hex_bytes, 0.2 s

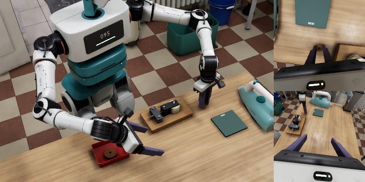R 11 1019 744, 62 71 33, 47 0 -88, 110. L 270 1197 1085, 0 100 0, -75 0 -66, 27. Base. Camera 2078, -3 71 70, 100 4 0

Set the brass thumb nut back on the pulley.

7FE8087FD8008008002488048056678027FF78AFFF800800800
